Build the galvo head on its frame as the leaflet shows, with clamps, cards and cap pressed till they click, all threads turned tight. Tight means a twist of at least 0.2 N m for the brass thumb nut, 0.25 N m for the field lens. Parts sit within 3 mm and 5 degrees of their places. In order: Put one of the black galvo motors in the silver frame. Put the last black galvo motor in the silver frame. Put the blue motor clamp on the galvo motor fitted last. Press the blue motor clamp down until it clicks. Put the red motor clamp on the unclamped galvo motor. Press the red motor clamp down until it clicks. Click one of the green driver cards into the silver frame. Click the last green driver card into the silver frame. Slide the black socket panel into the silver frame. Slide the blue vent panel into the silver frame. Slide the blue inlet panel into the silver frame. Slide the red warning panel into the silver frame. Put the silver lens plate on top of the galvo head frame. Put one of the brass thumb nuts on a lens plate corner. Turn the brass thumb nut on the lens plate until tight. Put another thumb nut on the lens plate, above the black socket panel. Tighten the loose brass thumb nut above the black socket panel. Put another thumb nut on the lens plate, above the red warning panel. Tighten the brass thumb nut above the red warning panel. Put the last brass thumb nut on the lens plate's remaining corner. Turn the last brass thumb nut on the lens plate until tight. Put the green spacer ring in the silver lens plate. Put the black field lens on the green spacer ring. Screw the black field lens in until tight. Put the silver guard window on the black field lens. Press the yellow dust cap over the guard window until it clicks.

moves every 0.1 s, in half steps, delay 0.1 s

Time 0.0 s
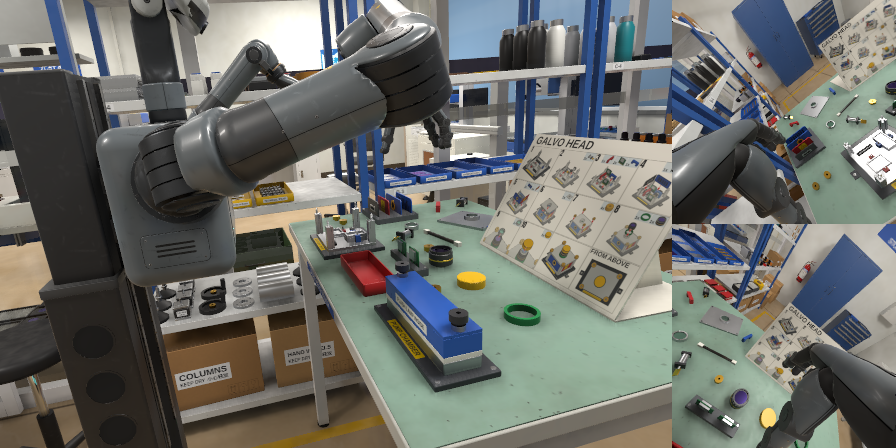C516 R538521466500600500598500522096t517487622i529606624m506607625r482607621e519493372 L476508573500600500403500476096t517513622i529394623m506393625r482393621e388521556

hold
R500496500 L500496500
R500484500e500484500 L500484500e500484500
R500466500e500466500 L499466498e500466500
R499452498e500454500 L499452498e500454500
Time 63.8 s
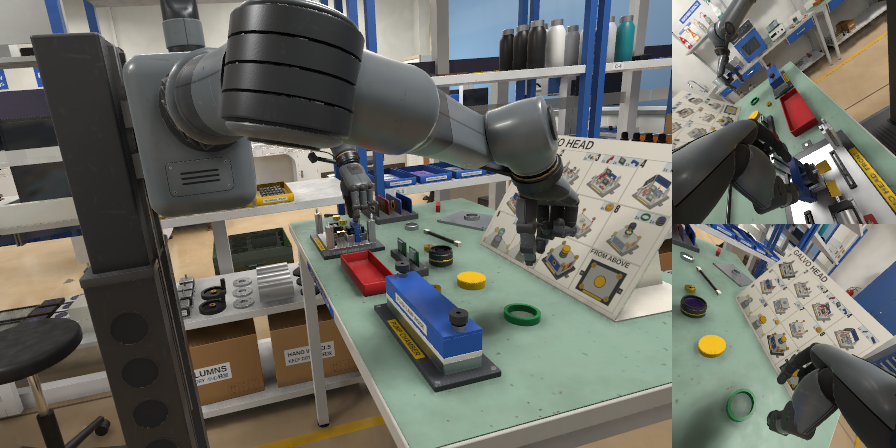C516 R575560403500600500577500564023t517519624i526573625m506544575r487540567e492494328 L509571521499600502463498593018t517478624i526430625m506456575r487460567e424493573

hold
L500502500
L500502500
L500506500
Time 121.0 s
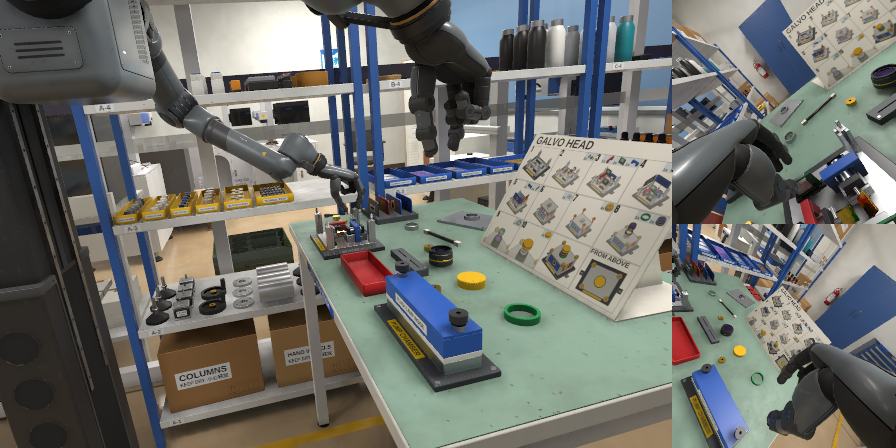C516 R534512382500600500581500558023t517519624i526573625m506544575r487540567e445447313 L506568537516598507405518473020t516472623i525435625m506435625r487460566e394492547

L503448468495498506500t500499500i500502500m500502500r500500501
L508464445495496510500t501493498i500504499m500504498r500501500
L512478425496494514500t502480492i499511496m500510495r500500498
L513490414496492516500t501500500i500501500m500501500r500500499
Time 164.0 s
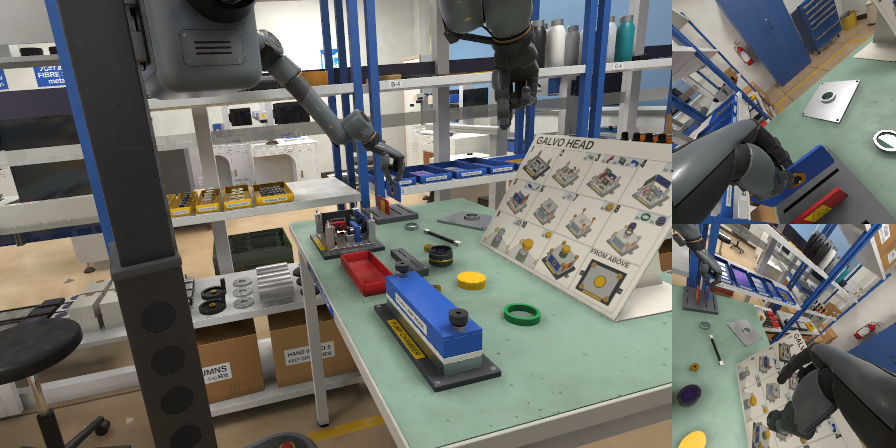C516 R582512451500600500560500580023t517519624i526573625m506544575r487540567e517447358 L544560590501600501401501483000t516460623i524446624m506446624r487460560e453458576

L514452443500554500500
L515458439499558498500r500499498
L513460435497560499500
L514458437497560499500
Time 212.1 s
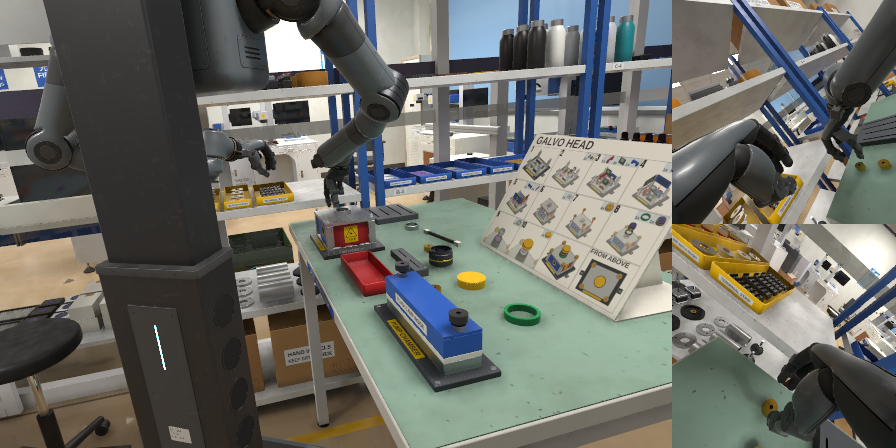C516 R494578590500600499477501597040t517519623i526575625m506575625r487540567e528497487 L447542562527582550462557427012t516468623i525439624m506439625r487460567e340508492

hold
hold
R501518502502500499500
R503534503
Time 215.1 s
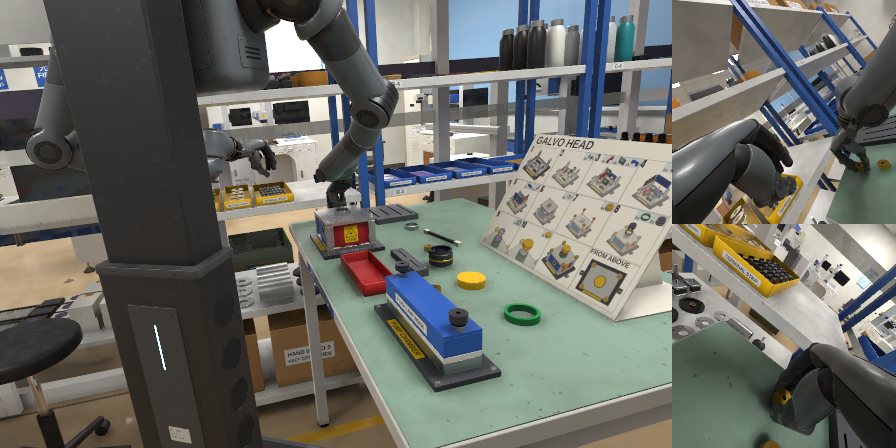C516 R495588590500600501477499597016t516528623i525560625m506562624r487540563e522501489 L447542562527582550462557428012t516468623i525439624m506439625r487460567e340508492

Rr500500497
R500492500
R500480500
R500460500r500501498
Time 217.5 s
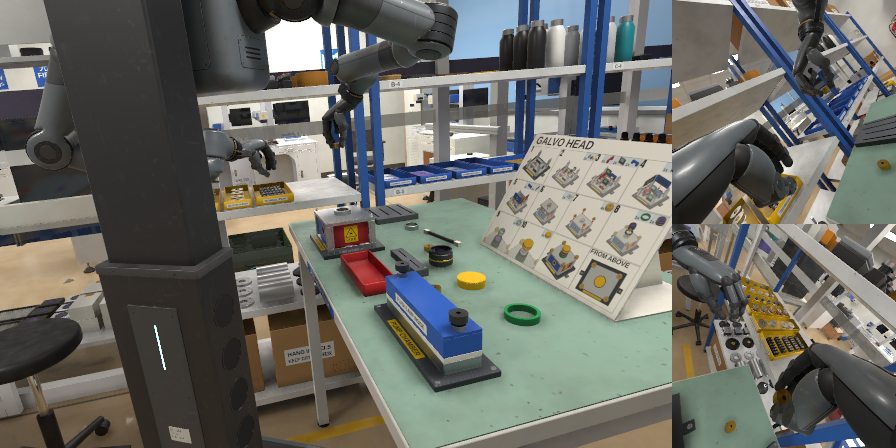C516 R501528575500600501422499563016t517528623i525560625m506562624r486543556e552468478 L447542562527582550462557428012t516468623i525439624m506439625r487460567e340509492

R516546451498440501500
R514546452500440500500
R514548452500440500500
R516548451500440500500
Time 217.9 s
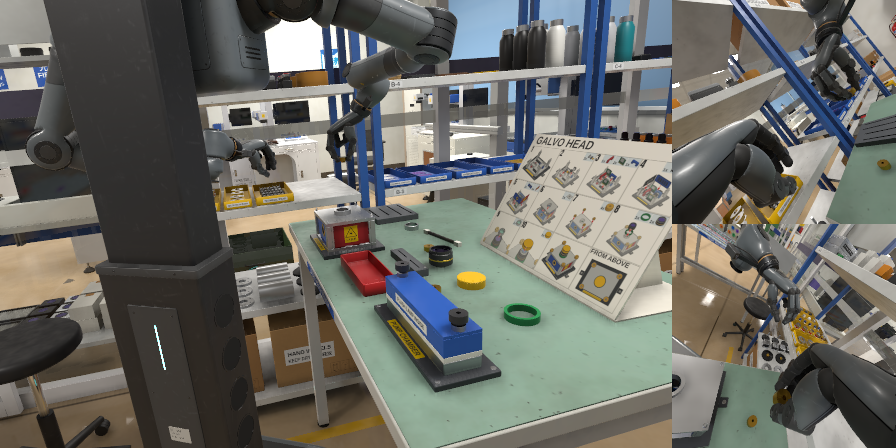C516 R504538564499600501403499524016t517528623i525560625m506562624r486543556e551471478 L447542562527582550462557428012t516468623i525439624m506439625r487460567e340509492

R517546453500440500500
R514546452499440498500
R514548452499442498500
R514550456500446500500
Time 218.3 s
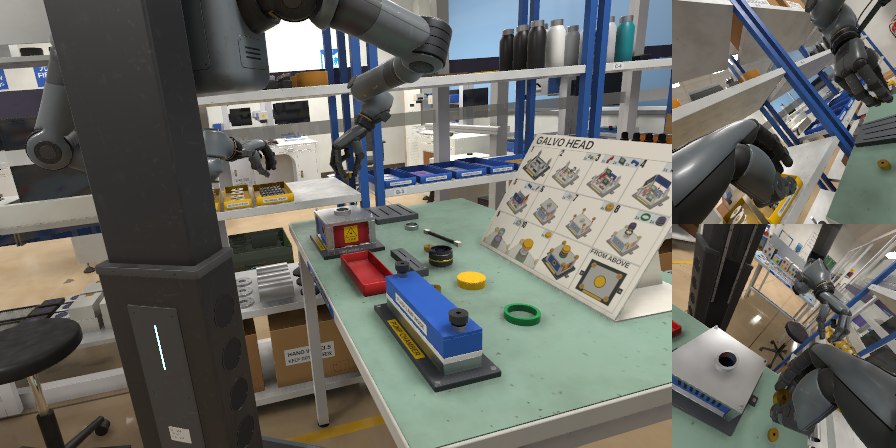C516 R508548554500600501402500479016t517528623i525560625m506562624r486543556e549475480 L447542562527582550462557428012t516468623i525439624m506439625r487460567e340509492

R512556463500456500500
R507548475500468500500
R505526488
hold
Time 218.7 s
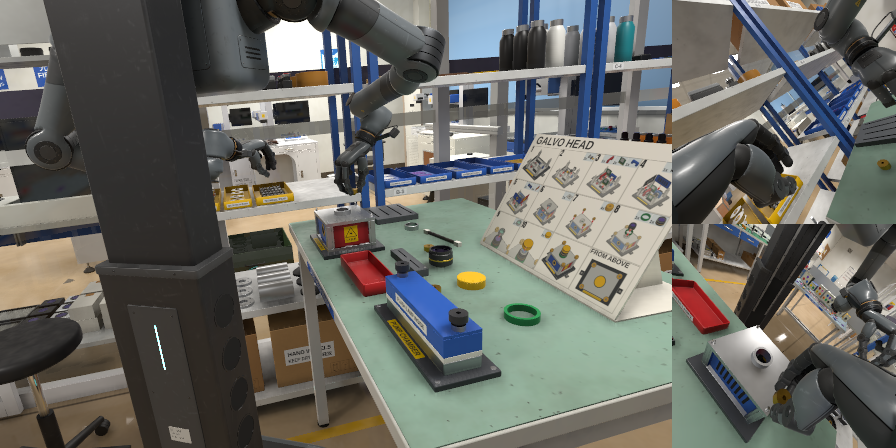C516 R510559547499600500412499452016t517528623i525560625m506562624r486543556e546479482 L447542562527582550462557428012t516468623i525439624m506439625r487460567e340509492

hold
hold
R503510501499500498500
R503520503
R503524501499502498500
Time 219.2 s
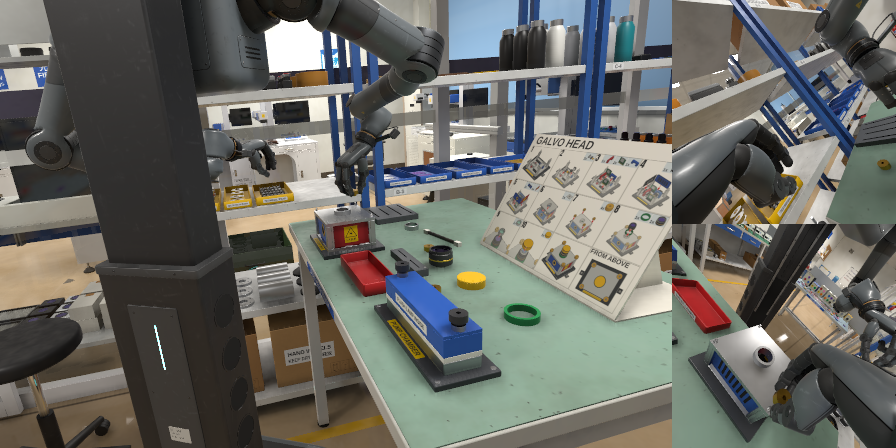C516 R510560547500600500412500452016t517528623i525560625m506562624r486543556e546479482 L447542562527582550462557428012t516468623i525439624m506439625r487460567e340509492

R501524502
R500520500502500499500
R500514500e497500505
hold
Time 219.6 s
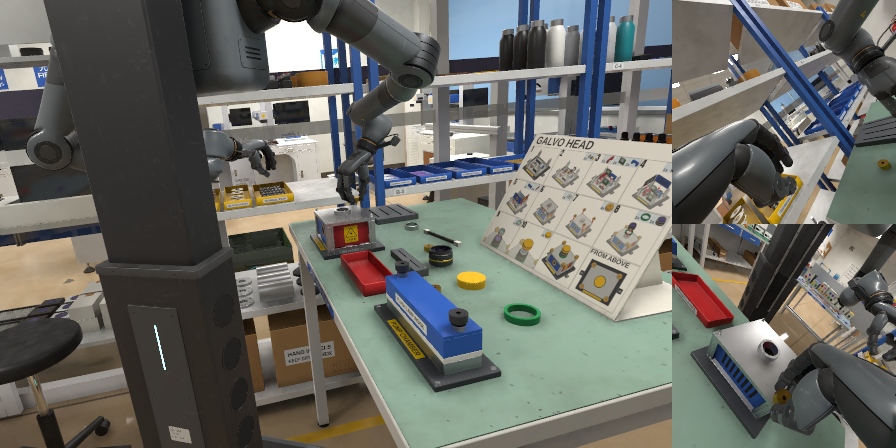C516 R511564548501600500412500453016t517528623i525560625m506562624r486543556e544482483 L447542562527582550462557428012t516468623i525439624m506439625r487460567e340509492

hold
hold
R500502500500520500500
R499502498500544500500
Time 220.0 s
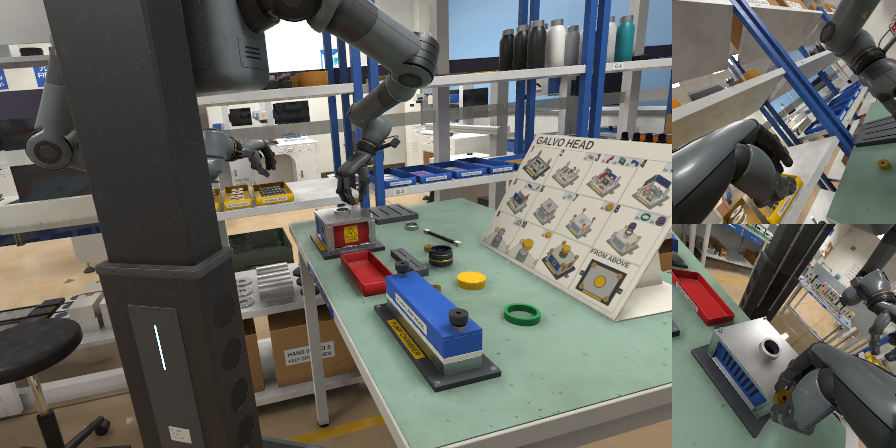C516 R510565548501600501412501453016t516528623i525560625m506562624r486543556e544481484 L447542562527582550462557428012t516468623i525439624m506439625r487460567e340508492

R497502499500576500500
R498502501500602500500
R498502501500610500500e532482413
R500502500500608500500
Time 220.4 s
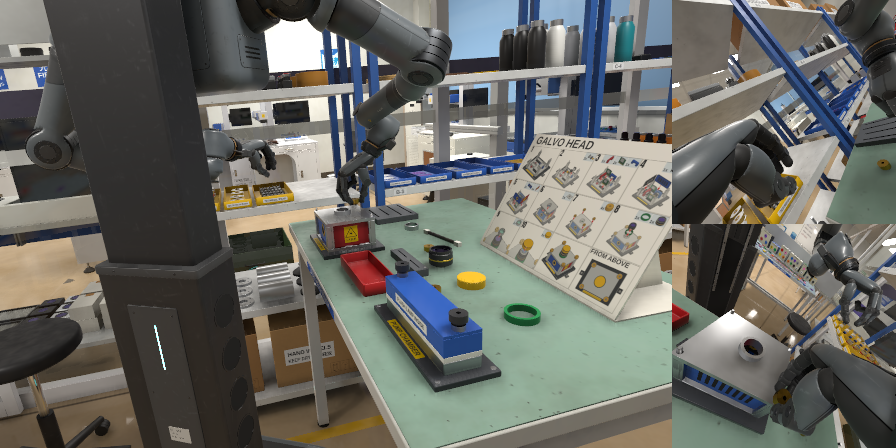C516 R510566548501600500400501503016t516528623i525559625m506562624r486543556e548481472 L447542562527582550462557428012t516468623i525439624m506439625r487460567e340508492

R500502500500602500500t504517495e511496421
R500502500502592499500e492522421
R500502500502586499500
R498502501503586501500e450574419
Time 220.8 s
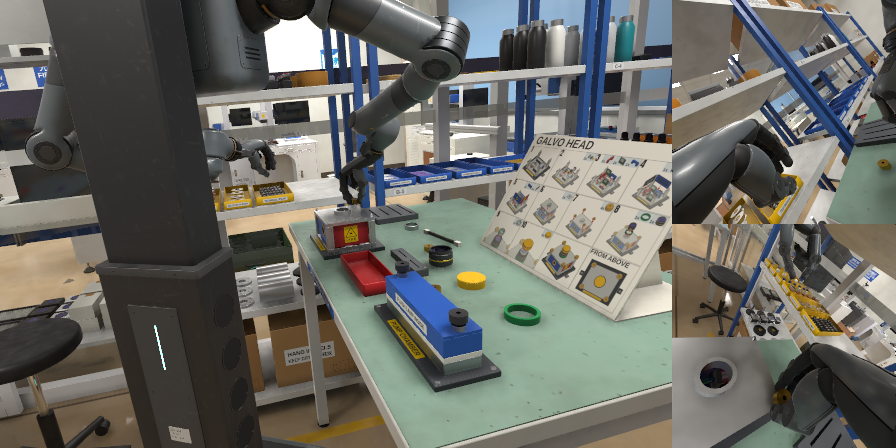C516 R510566548501600499423501564016t517528623i525560625m506562624r486543556e551480456 L446542562527582550462557427012t516468623i525439624m506439625r487460567e340509492

R496502501503590501500
R498500501502598499500
R501500502499610498500
R501502502499618498500
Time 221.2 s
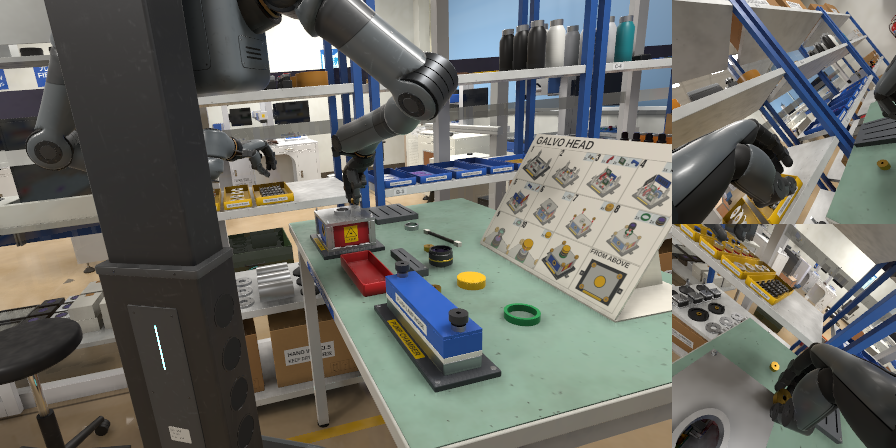C516 R510566549499600500485500599016t517528623i525560625m506562624r486543556e536498440 L447542562527582550461557428012t516468623i525439624m506439625r487460567e340509492

R503502501499622498500e349584507
R502502499499622498500
R502502499499620498500e382544559
R500502500499620498500e429524581
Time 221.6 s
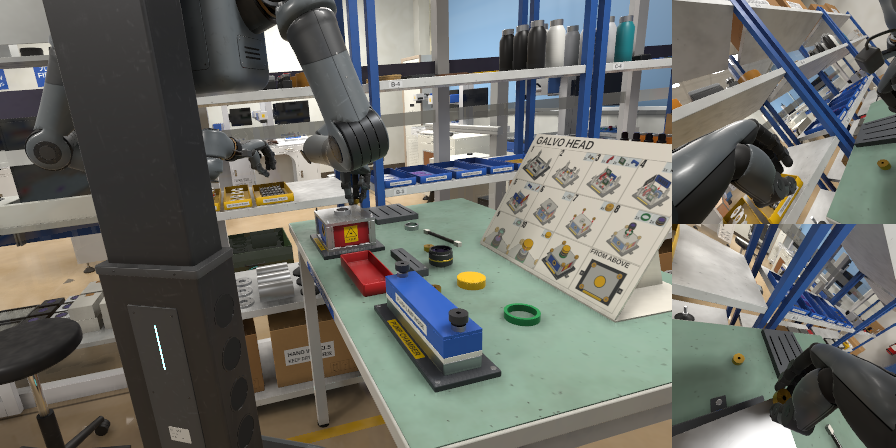C516 R510566549499600500566501575016t517528623i525560625m506562624r486543556e505516440 L447542562527582550462557428012t516468623i525439624m506439625r487460567e340509492

R500502500499618498500e475508596
R502500499499604498500e476502591
R502500499497578499500
R500500500497550499500
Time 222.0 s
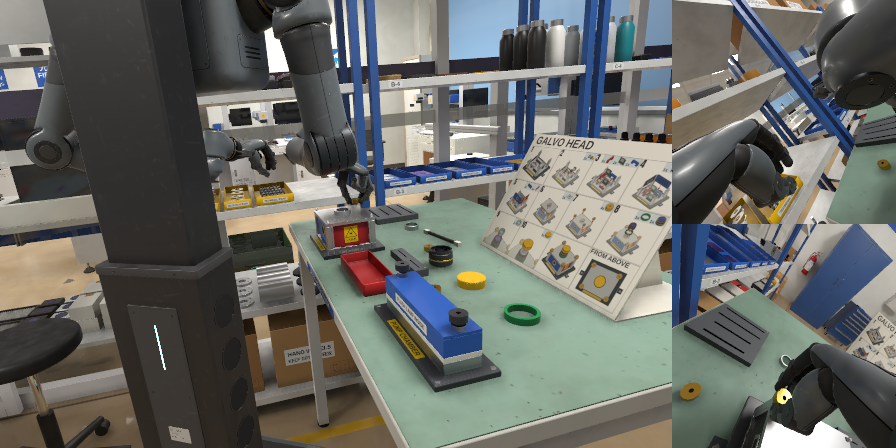C516 R510566549499600501599500511016t517528623i525560625m506562624r486543556e495520457 L447542562527582550462557428012t516468623i525439624m506439625r487460567e340508492

hold
R500500500500506500500
hold
Rt501516496
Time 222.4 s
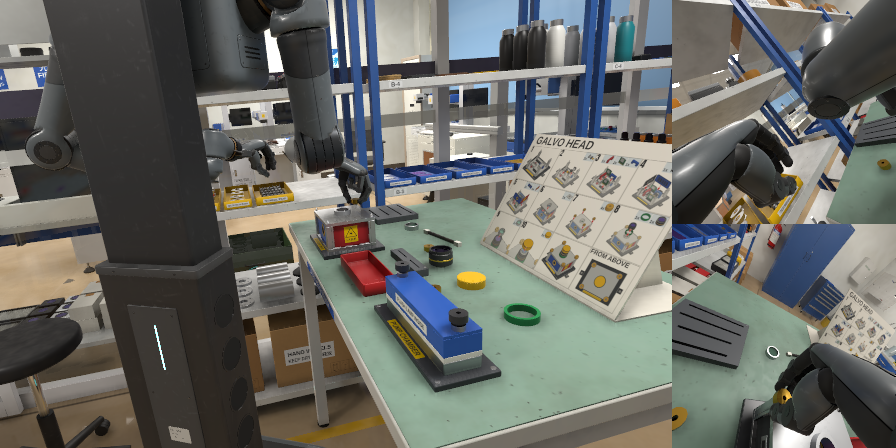C516 R511566549500600501598500480016t517528623i525560625m506562624r486543556e490520463 L447542562527582550462557428012t516468623i525439624m506439625r487460567e340508492

Rt501509498i500495498m500496498
R500500500500496500500t500501500i500499500m500499500
R500500500500494500500t500499500i500501500m500501500
R500500500500492500500t500499500i500502500m500502500
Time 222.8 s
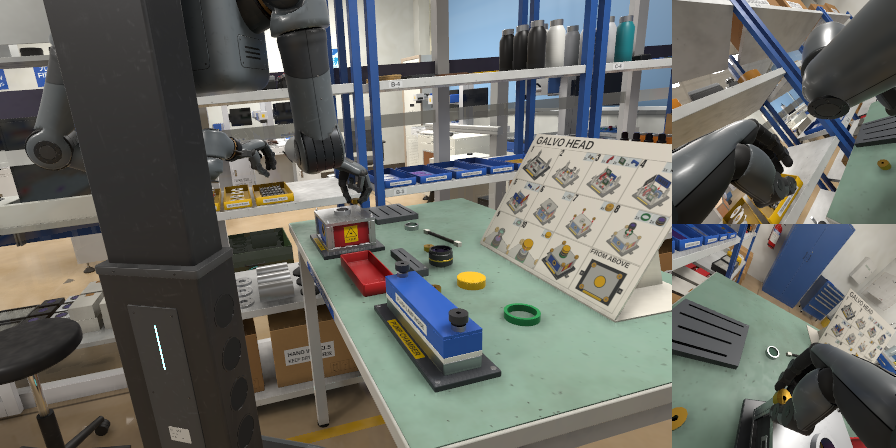C516 R511566549500600501598500481017t517527623i525560625m506562624r486543556e491520463 L447542562527582550462557428012t516468623i525439624m506439625r487460567e340508492

R500500500500486500500t500499500i500502500m500502500
R498498501500472500500t500498500i500503500m500503500
R498498501500448500500t500496500i500503500m500504500e555496460
R500500500501420502500t500497500i500503500
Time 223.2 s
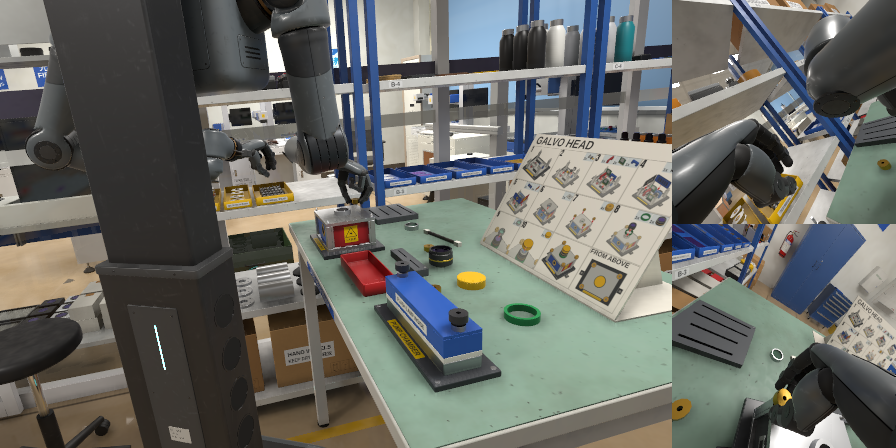C516 R510566549500600501600500493022t517525624i525563625m506564625r486543556e493520460 L447542562527582550462557427012t516468623i525439624m506439625r487460567e340508492

R499500498501398502500t500500499i501506500m500503500r500498504e598476426
R497498497500390500500t500502500i500504500r500497506
R497498497500388500500r500498507e611446439
R497498499501386502500r500499506
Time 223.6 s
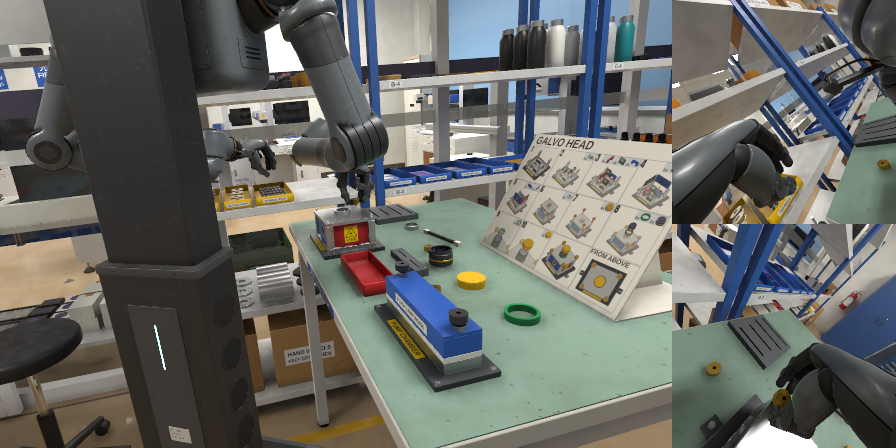C516 R510566549500600500582500558028t517524623i525568625m506568625r487541560e512515446 L447542562527582550462557428012t516468623i525439624m506439625r487460567e340509492

R497498499501386502500r500500504
R497498499501386502500r500500503e616402504
R499498498501388502500
R500498500501396502500
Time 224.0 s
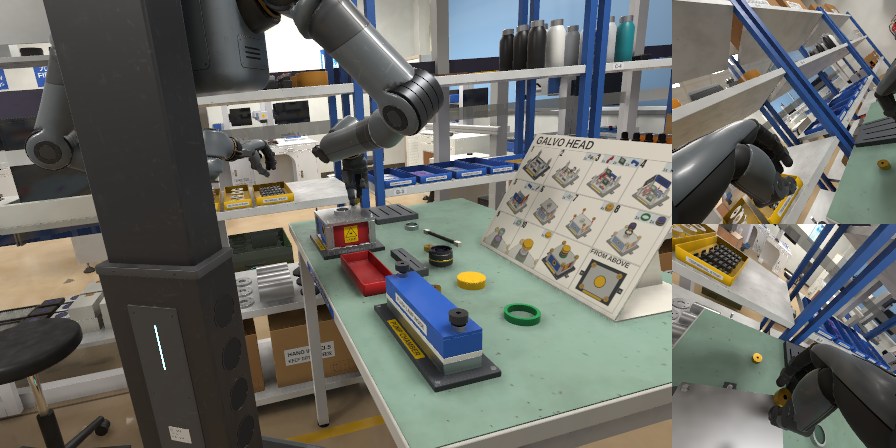C516 R509566548501600499511501599027t517525624i525569625m506569625r487540566e536498441 L447542562527582550462557428012t516468623i525439624m506439625r487460567e340508492

R502496499501408502500
R506496500501428502500
R506496500499452503500
R503496501499476503500
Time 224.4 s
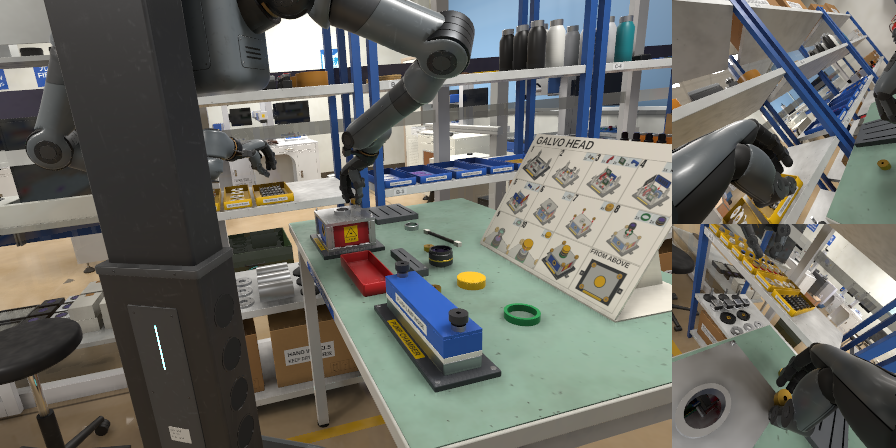C516 R510566548501600500447500585027t517525624i525569625m506569625r487540566e553476455 L447542562527582550462557428012t516468623i525439624m506439625r487460567e340508492

hold
hold
hold
R500500500500504500500t500503500i500496499m500497500
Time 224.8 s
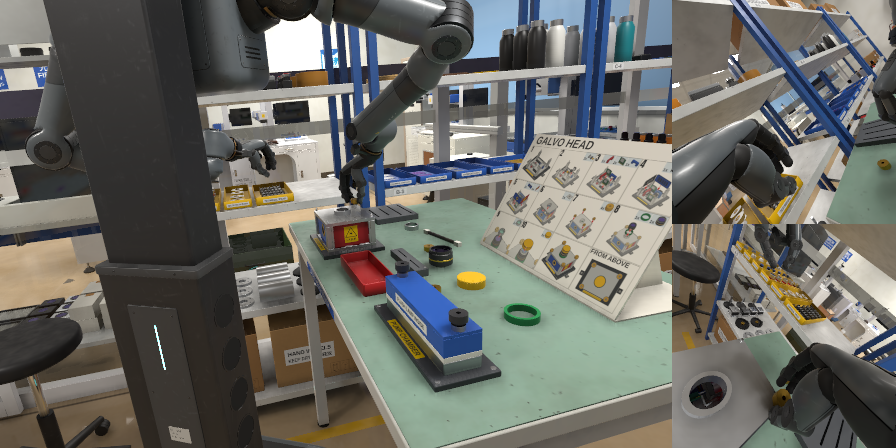C516 R510565548500600500438500579027t517525624i525569625m506569625r487540566e555471459 L447542562527582550462557428012t516468623i525439624m506439625r487460567e340508492

R500500500500506500500t500506499i500495499m500497499
R500500500500506500500t502522493i499487496m500489496r500500498
R500500500500508500500t500502500i500499500m500498500r500500501
R498498501500522500500t501514496i500495498m500494498r500500499
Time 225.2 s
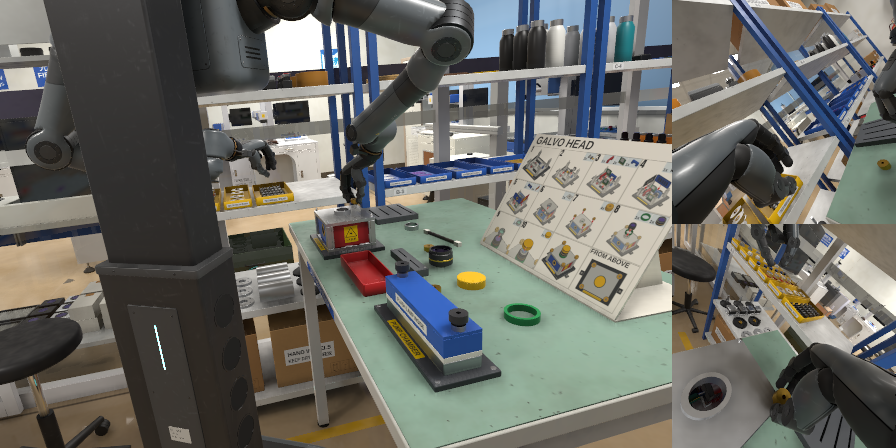C516 R510565548500600500441500581018t517530623i525563624m506565624r487540566e554472458 L447542562527582550462557428012t516468623i525439624m506439625r487460567e340508492

R496498501500538500500t503527490i499488496m500487495r500500497
R497500503500564500500t504533486i499485495m500484493r500500497
R497500503502588499500t503528489i499488496m500487494r500500497
R499498503501604497500t503526490i499490497m500488495r500500497
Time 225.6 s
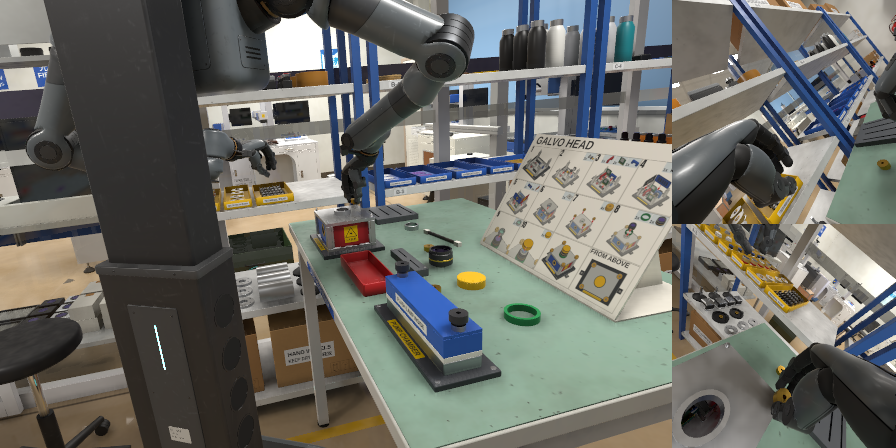C516 R510565548500600499459501591015t517531623i525562623m506564624r487540564e550482449 L447542562527582550461557428012t516468623i525439624m506439625r487460567e340508492

R501498504501610497500t503521493i499492498m500490497
R503500503501610497500t503515495i500494498m500492497r500500497e388596491
R503500503499612498500t502511497i500497499m500494498r500500497
R505500503499612498500t501507498i500498499m500496498
